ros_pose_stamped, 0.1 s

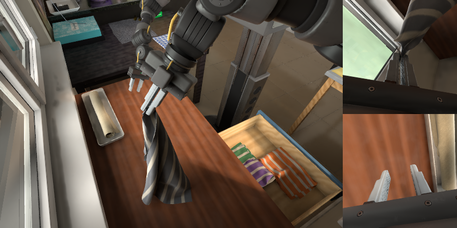R 560 -202 885, 50 16 -85, 87 -4 50, 39. L 677 308 1273, 58 -5 -82, -39 86 -33, 5. Camera 783 602 1606, -32 -57 -76, -86 51 -1
right_pose: {position: {x: 0.5598, y: -0.2021, z: 0.8853}, orientation: {x: 0.679, y: 0.683, z: 0.240, w: 0.126}}
right_gripper: {position: 0.0395}
left_pose: {position: {x: 0.6772, y: 0.3083, z: 1.2733}, orientation: {x: -0.246, y: 0.921, z: -0.105, w: 0.285}}
left_gripper: {position: 0.0054}

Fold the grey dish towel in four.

right_pose: {position: {x: 0.5606, y: -0.2023, z: 0.8871}, orientation: {x: 0.678, y: 0.682, z: 0.241, w: 0.126}}
left_pose: {position: {x: 0.6666, y: 0.2737, z: 1.3017}, orientation: {x: -0.301, y: 0.895, z: -0.167, w: 0.284}}
left_gripper: {position: 0.0071}
